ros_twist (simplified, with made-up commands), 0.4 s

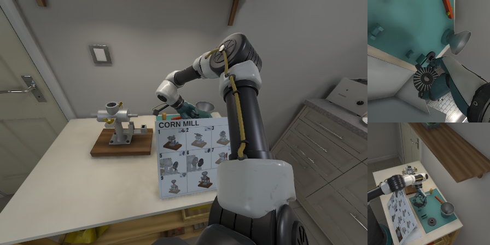R 330 -521 140, -87 -2 -49, 31 -80 -52, 72, tips 17 4 124, 24 92 125, 6 91 125, -10 43 56, -22 42 50. Base. Head -52 34. Camera 101 -75 549, 45 -64 -62, -78 -62 8

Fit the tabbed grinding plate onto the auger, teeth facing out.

twist: {linear: {x: 0.020, y: 0.084, z: 0.031}, angular: {x: 0.05, y: -0.15, z: -0.91}}
gripper: {position: 0.057}
thumb: {thumb_x: -0.003, thumb_y: 0.000, thumb_z: 0.000}
index: {index_x: 0.000, index_y: 0.000, index_z: 0.000}
middle: {middle_x: 0.000, middle_y: 0.000, middle_z: 0.000}
ring: {ring_x: 0.000, ring_y: 0.000, ring_z: 0.000}
little: {little_x: 0.000, little_y: 0.000, little_z: 0.000}
cmd_vel: {linear: {x: 0.000, y: 0.000}, angular: {z: 0.000}}
head: {pan: 0.00, tilt: 0.00}
